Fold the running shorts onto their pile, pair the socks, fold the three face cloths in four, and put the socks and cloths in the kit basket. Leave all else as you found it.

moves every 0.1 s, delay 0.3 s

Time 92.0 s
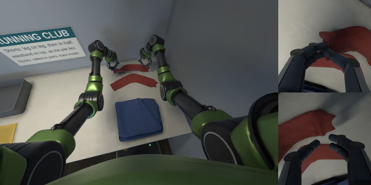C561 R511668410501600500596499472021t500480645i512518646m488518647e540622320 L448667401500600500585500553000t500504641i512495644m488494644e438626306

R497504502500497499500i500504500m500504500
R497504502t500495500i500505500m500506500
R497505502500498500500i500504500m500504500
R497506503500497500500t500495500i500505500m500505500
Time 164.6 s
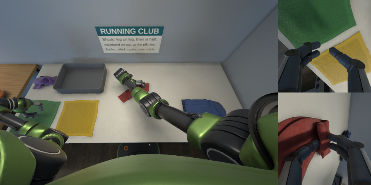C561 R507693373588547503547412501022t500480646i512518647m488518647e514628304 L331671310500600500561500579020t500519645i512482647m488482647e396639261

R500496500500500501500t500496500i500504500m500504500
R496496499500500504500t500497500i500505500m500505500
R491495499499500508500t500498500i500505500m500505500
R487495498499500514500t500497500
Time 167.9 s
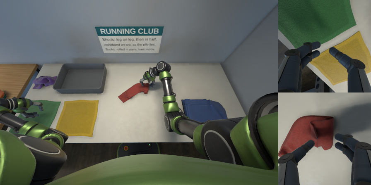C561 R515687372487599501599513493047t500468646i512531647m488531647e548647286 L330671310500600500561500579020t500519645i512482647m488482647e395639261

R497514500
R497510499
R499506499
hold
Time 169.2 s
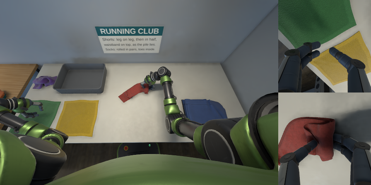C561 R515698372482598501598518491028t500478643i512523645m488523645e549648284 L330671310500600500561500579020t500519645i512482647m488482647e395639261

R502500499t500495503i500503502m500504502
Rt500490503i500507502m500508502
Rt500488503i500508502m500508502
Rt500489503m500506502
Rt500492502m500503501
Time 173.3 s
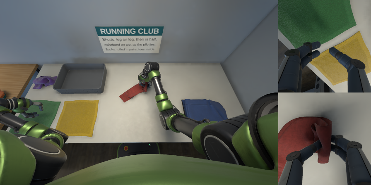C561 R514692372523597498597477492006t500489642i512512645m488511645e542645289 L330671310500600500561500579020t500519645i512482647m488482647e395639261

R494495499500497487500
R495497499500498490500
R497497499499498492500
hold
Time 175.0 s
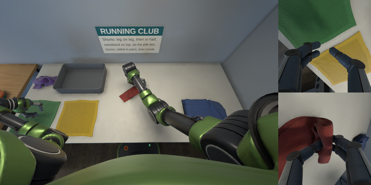C561 R507689373570572504572430505005t500490641i512512646m488512645e526638297 L330671310500600500561500579020t500519645i512482647m488482647e395639261

R492507498502495484500
R491508499503495484500t500523487
R492509499503495485500
R494508499503496487500
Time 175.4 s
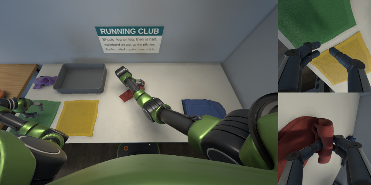C561 R503691373582556511555417508005t500490641i512513646m488512645e519634298 L331671310500600500561500579020t500519645i512482647m488482647e396639261

R495507498502497490500
R497505498502497492500i500477488
hold
Rt500522487m500475488
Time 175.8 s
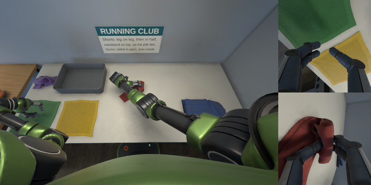C561 R501694373590540517539408508005t500491641i512513646m488513646e511628302 L331671310500600500561500579020t500519645i512482647m488482647e396639261

Ri500475487
Ri500474487
R503505497
hold
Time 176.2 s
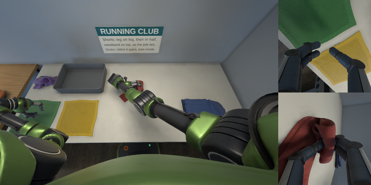C560 R499694374591536520535407507005t500493641i512515647m488515646e506623305 L330671310500600500561500579020t500519645i512482647m488482647e395639262

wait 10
R504504497
R504503497t500516491i500478490m500478490
R505502498t500502499i500490496m500490496
R505501499t500490503i500501499m500501499
R505500499t500485504i500506500m500506500
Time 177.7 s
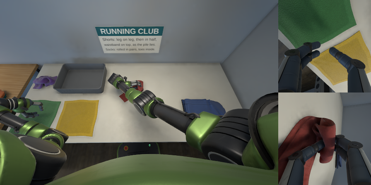C560 R499694375591537520536407508004t500493641i512515647m488515647e507624305 L330671310500600500561500579020t500519645i512482647m488482647e395639262

R505500499500501498500i500503500m500504500
R505500498t500482502i500508500m500508500
R504499498500501499500i500503500m500503500
R503498498t500481500i500506500m500506500
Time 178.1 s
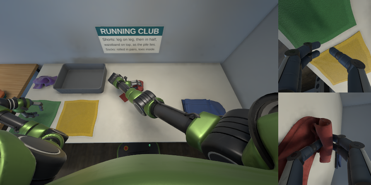C561 R500693375591536520535407508015t500486644i512519647m488519647e507624304 L331671310500600500561500579020t500519645i512482647m488482647e396639261

R503498497500501500500t500485500i500502500m500502500
R500498497499500502500t500484499i500506500m500506500
R497498496499500505500t500487499
R490497495498500510500t500489499i500505500m500505500
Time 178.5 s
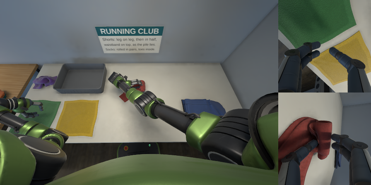C561 R500692375591537519536407508035t500473646i512524647m488524647e508625304 L330671310500600500561500579020t500519645i512482647m488482647e395639261

R485496494497500515500i500504500
R488494495495500519500t500494500m500502500
R494494496495501521500t500496500i500498499m500498499
R500493498495501522500t500508500i500493499m500493499
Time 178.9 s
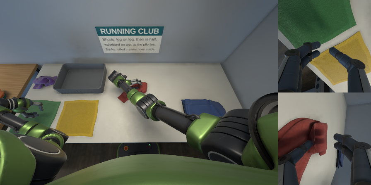C561 R498691374588543519542410509049t500463645i512529647m488529647e510628301 L331671310500600500561500579020t500519645i512482647m488482647e396639261

R502491499495500522500t500505501i500502500m500502500
R504490500495500522500t500505501
R504490500496500522500t500503501
R505490500496500521500m500503500
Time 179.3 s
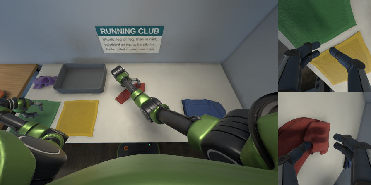C561 R494689373573567515565426514048t500462645i512527646m488527646e516633298 L331671310500600500561500579020t500519645i512482647m488482647e396639261

R506489500495500521500
R507489500495500521500
R507488501495500521500t500499500i500501500m500501500
R508489501496500520500t500499500
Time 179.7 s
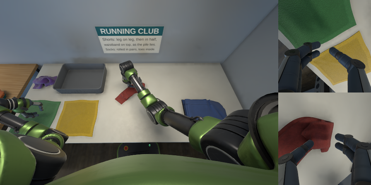C561 R495686373552585511583447518049t500466646i512532647m488532647e524638296 L331671310500600500561500579020t500519645i512482647m488482647e395639261

R508489501496501518500
R507491501497501514500
R506493500498500510500
R504496499499500506500
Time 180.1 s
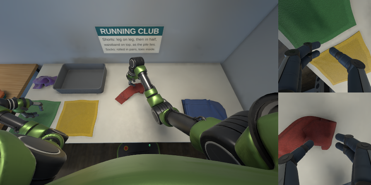C561 R496683373532595506592468520049t500466646i512533647m488533647e531640296 L330671310500600500561500579020t500519645i512482647m488482647e395639261

hold
hold
hold
R505501499499502503500t500501500
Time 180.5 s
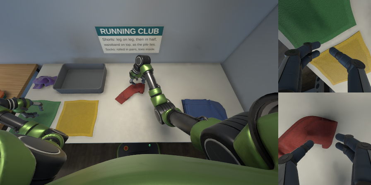C561 R498681374517598504596482520050t500466646i512533647m488533647e535641296 L330671310500600500561500579020t500519645i512482647m488482647e395639261

R509502499499504507500i500499500
R514504499499508512500t500505499i500497500m500497500
R518505499499510515500t500502500
R519507499499511517500t500507498i500495499m500495499
R519509499499511517500t500501500i500498500m500498500
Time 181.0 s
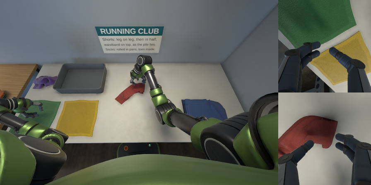C561 R499681373514599502597486518049t500466646i512533647m488533647e537641295 L330671310500600500561500579020t500519645i512482647m488482647e396639261

R518513499499511517500t500504500i500497500m500497500
R516517499499510515500t500498501i500501501m500500501
R511521498499508511500i500501500
R506523498m500501500
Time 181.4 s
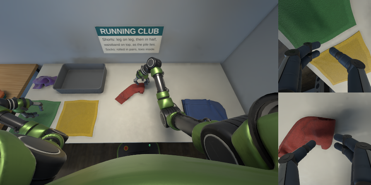C561 R504684373495600500600505506040t500471645i512529646m488529646e543645291 L330671310500600500561500579020t500519645i512482647m488482647e395639261

R502522499500502503500
R499520500
R498516499
R497511499
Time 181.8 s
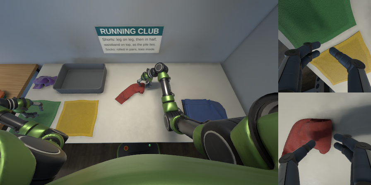C561 R508691373480598500598520495042t500470646i512529647m488529647e547647287 L330671310500600500561500579020t500519645i512482647m488482647e395639261

R498506499
hold
R501501499
hold
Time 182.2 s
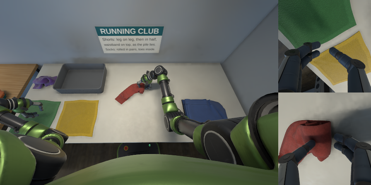C561 R507696373479598501598521495042t500470646i512529646m488529647e547647286 L330671310500600500561500579020t500519645i512482647m488482647e395639261

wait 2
Rt500501500
Rt500507498i500495499m500495499
Rt500514496i500490498m500489498
Rt500520493i500485496m500484496
Rt500523492i500482495m500482495
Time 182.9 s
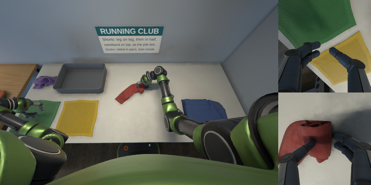C561 R507698373479598501598521495042t500470646i512529646m488529647e547647286 L330671310500600500561500579020t500519645i512482647m488482647e395639261

Rt500515495
Rt500504500i500494499m500495499
Rt500500502i500498501m500498501
R502500500t500499502i500500501m500499501
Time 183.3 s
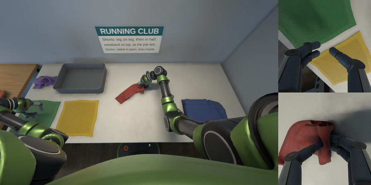C561 R507698373479598501598521495006t500490639i512514643m488513643e547647286 L330671310500600500561500579020t500519645i512482647m488482647e395639261

Rt500496503i500502502m500501502
R501501499t500491504i500505502m500505502
R501501499t500491504i500505503m500505502
Rt500495502i500503501m500502501
Rt500505499i500496499m500495499
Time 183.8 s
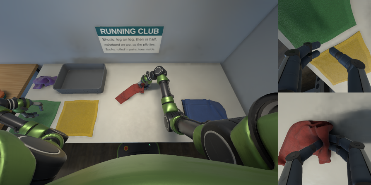C561 R507698373479598501598521495010t500487643i512515645m488515645e547647286 L330671310500600500561500579020t500519645i512482647m488482647e395639261

Rt500513495i500489496m500489496
R501501499t500516493i500487495m500487495
Rt500518492i500486495m500486495
hold
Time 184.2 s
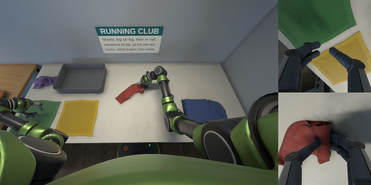C561 R507698373479598501598521495015t500484645i512517646m488515646e547647286 L330671310500600500561500579020t500519645i512482647m488482647e395639261

Rt500521489i500485494m500484493
R502501499t500524486i500482492m500481491
Rt500525485i500481491m500480490
hold
hold
R502501499
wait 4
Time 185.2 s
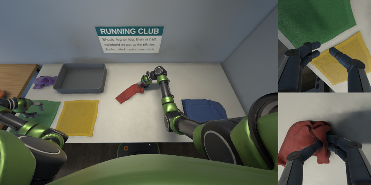C561 R507698373479598501598521495004t500489642i512510644m488511644e547647286 L330671310500600500561500579020t500519645i512482647m488482647e395639261

R501498499500499497500
R500493499500499493500
R498488500500498488500
R496484500500497485500
R495482500500495484500
R495482500500494484500
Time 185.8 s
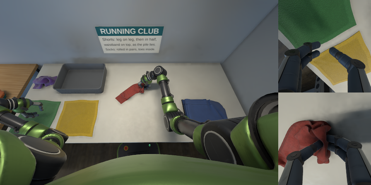C561 R508697373482598500598518496004t500489642i512510644m488511644e547647287 L330671310500600500561500579020t500519645i512482647m488482647e395639261

R494483500500492484500
R494483500501491485500
R493485499501489486500
R492485499502489487500
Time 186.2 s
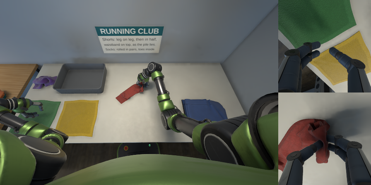C561 R506692373501600500600499501003t500490642i512510644m488511644e543645290 L330671310500600500561500579020t500519645i512482647m488482647e395639261

R492488499502489488500
R493490499502490490500t500524486
R494492499501491493500
R496494499501493495500
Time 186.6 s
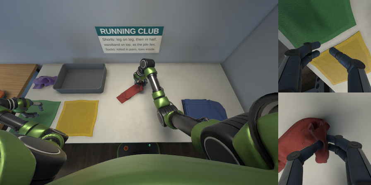C561 R504687373519598502597481513003t500490642i512510644m488511644e538643293 L330671310500600500561500579020t500519645i512482647m488482647e395639261

hold
R500498499500498499500
hold
hold
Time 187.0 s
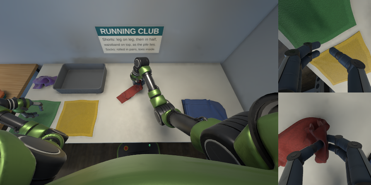C561 R502684374529596507593471523003t500490642i512510644m488511644e534641295 L330671310500600500561500579020t500519645i512482647m488482647e395639261

hold
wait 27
R500499499501500497500
R500499499503499493500
R499500499504499488500
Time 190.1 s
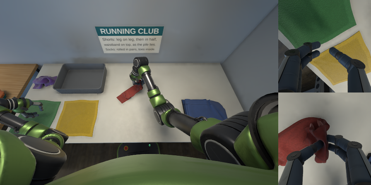C561 R502683374529595507592470525003t500490642i512510644m488511645e534641295 L330671310500600500561500579020t500519645i512482647m488482647e395639261

R499500499504499485500
R498500499505498484500m500479490
R499500498505498483500
R498501498506498483500
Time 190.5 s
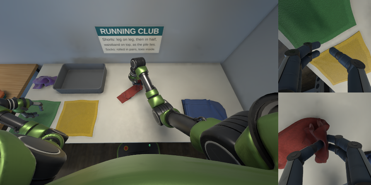C561 R501683374538592511588460525003t500491642i512511644m488511645e532641295 L330671310500600500561500579020t500519645i512482647m488482647e395639261

R498501498505498483500
R497500498506497483500
R497500498506496483500
R496501498506496484500i500480490
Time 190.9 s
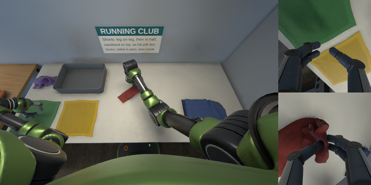C561 R501684373556581517577441523003t500491642i512511644m488511645e527640294 L330671310500600500561500579020t500519645i512482647m488482647e395639261

R496502498506496484500
R494502497506495484500
R492503496506494485500
R489505495505494489500
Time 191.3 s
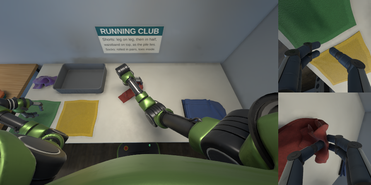C561 R500684373569568524564427522003t500491641i512511645m488511645e522639293 L331671310500600500561500579020t500519645i512482647m488482647e396639261

R488508495504494492500
R488509494502495495500
R490509495501496497500
R492507495
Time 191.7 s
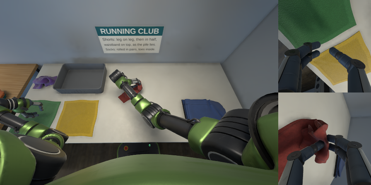C561 R497685373579551534547414520003t500492641i512511645m488512645e518638292 L331671310500600500561500579020t500519645i512482647m488482647e396639261

R494505497501498499500
R497502498
R499500498500499500500
hold
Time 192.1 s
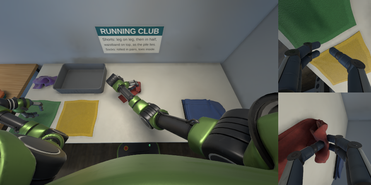C561 R493688371579548538543412521003t500492641i512511645m488512645e515637291 L331671310500600500561500579020t500519645i512482647m488482647e396639261

hold
hold
hold
hold
hold
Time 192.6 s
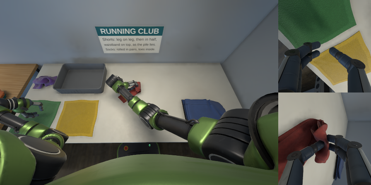C561 R492689371579547539542412521003t500492641i512511645m488512645e515637291 L331671310500600500561500579020t500519645i512482647m488482647e396639261

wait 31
R500501499
R498503498499499502500
R495505497499499503500
R493506496498499504500
R492507495498499504500
R492506495498498504500
R493506495498498504500
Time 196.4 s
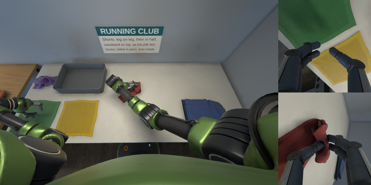C561 R491690370578549539544413522003t500492641i512511645m488512645e515637290 L331671310500600500561500579020t500519645i512482647m488482647e396639261

R494505496
R496505497499499503500
R497503498
R499502498
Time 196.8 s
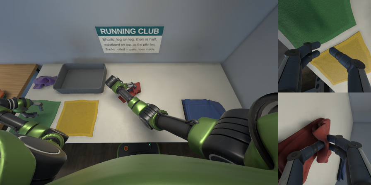C561 R488693369575554539548416525003t500492641i512511645m488512645e514637290 L331671310500600500561500579020t500519645i512482647m488482647e396639261

hold
hold
R501499499
hold
hold
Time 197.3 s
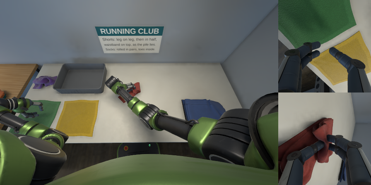C561 R486694368573556539549417526003t500492641i512511645m488512645e514637290 L331671310500600500561500579020t500519645i512482647m488482647e396639261

hold
hold
R501498500
hold
hold
R501499499
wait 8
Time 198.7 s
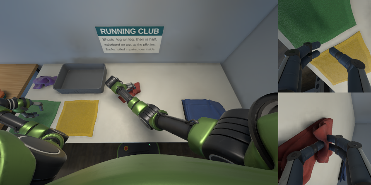C561 R486694369573556539549417526003t500492641i512511645m488512645e514637290 L331671310500600500561500579020t500519645i512482647m488482647e396639261

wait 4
R502499500t500521488i500481491m500479490
R503498501t500511495i500489496m500488495
R505497502499500501500t500497502i500501500m500500499
R506496502t500488504i500508502m500508501
R506496502t500486504i500510501m500510501
R505496501499500501500t500488503
R504496501499500502500t500492501i500507501m500507501
R504496500499500503500t500496500i500504500
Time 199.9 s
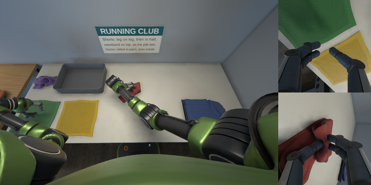C561 R487693369573557539550418527009t500487643i512514646m488513645e515637290 L331671310500600500561500579020t500519645i512482647m488482647e396639261

R503496500499500503500t500496499i500505500m500505500
R503496500498500504500
R502496500498500504500t500496500i500505500m500505500
R501496499497500505500t500496500i500504500m500504500
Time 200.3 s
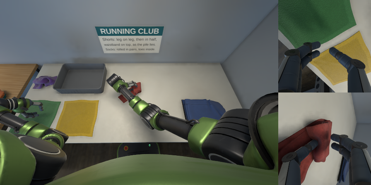C561 R488692370572559538551419528031t500475646i512523647m488523647e516638290 L331671310500600500561500579020t500519645i512482647m488482647e396639261

R496496497496500508500t500496500i500505500m500505500
R492496495494500512500t500496500i500504500
R491496494492500516500t500497500i500504500m500503500
R492496494490500518500t500497500i500503500m500503500
